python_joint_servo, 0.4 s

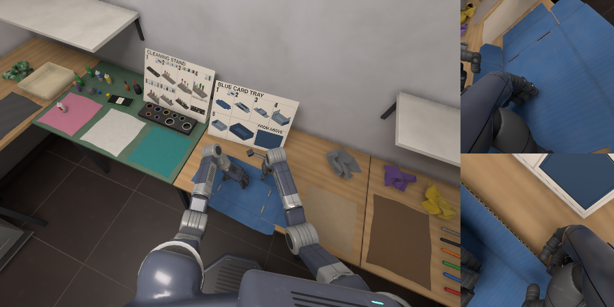R joints -23 48 -3 48 -5 -82 30, 568 14 57, -37 3 -93, 92 -7 -37, 21, tips 17 22 106, 17 72 107, 6 44 75, -10 40 66, -22 39 60. L joints 11 36 -11 53 44 -95 -100, 509 144 16, 1 -2 -100, 14 99 -2, 90, tips 15 6 124, 21 -99 126, 4 -100 125, -12 -100 122, -28 -99 105. Torso joints 600. Base. Camera 96 121 1004, 50 7 -86, 21 -98 5
right.servo_j([-0.408, 0.831, -0.050, 0.835, -0.093, -1.437, 0.526])
right.gripper.move(0.021)
right.move_thumb(0.017, 0.022, 0.106)
right.move_index(0.017, 0.072, 0.107)
right.move_middle(0.006, 0.044, 0.075)
right.move_ring(-0.010, 0.040, 0.066)
right.move_little(-0.022, 0.039, 0.060)
left.servo_j([0.198, 0.634, -0.191, 0.927, 0.767, -1.664, -1.737])
left.gripper.move(0.090)
left.move_thumb(0.015, 0.006, 0.124)
left.move_index(0.021, -0.099, 0.126)
left.move_middle(0.004, -0.100, 0.125)
left.move_ring(-0.012, -0.100, 0.122)
left.move_little(-0.028, -0.099, 0.105)
torso.move(0.600)
base.move(0.000, 0.000, 0.000)

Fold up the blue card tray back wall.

right.servo_j([-0.410, 0.824, -0.051, 0.845, -0.094, -1.439, 0.528])
right.move_middle(0.005, 0.044, 0.075)
right.move_little(-0.021, 0.039, 0.060)
left.servo_j([0.203, 0.608, -0.198, 0.993, 0.752, -1.694, -1.707])
left.gripper.move(0.089)
left.move_thumb(0.015, 0.002, 0.125)
left.move_middle(0.001, -0.104, 0.125)
left.move_little(-0.027, -0.100, 0.104)
